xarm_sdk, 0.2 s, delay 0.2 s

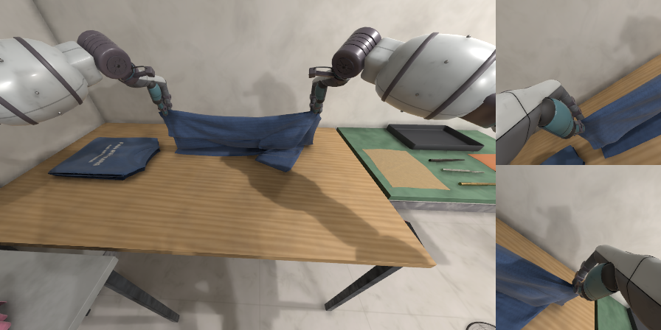R 926 -234 219, 16 -7 -98, 99 1 16, 0, tips 22 59 152, 31 72 155, 6 55 151. L 895 372 217, 17 -1 -99, -99 0 -17, 0, tips 21 -50 154, 29 -70 155, 5 -65 155. Base. Head 3 40. Camera 259 5 474, 77 4 -64, 5 -100 0
right.set_servo_cartesian([926.1, -234.1, 219.4, 170.6, 4.3, 90.0])
right.set_gripper_position(0)
right.move_thumb(22.0, 58.7, 151.8)
right.move_index(30.8, 71.5, 155.4)
right.move_middle(6.2, 55.0, 151.1)
left.set_servo_cartesian([895.2, 372.1, 217.4, -170.3, -0.3, -90.3])
left.set_gripper_position(0)
left.move_thumb(21.2, -49.5, 154.0)
left.move_index(29.4, -69.6, 154.7)
left.move_middle(4.8, -64.5, 154.8)
base.move(0.0, 0.0, 0.0)
head.move(3.1, 39.9)

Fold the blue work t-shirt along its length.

right.set_servo_cartesian([877.1, -233.6, 180.6, 170.2, 4.3, 90.0])
right.move_thumb(25.0, 83.4, 139.9)
right.move_index(28.8, 50.9, 146.8)
right.move_middle(6.4, 51.3, 149.7)
left.set_servo_cartesian([847.9, 372.9, 181.7, -169.8, -0.2, -90.3])
left.move_thumb(25.2, -82.3, 139.7)
left.move_index(29.1, -49.5, 145.8)
left.move_middle(6.4, -53.4, 149.0)
head.move(3.0, 39.8)
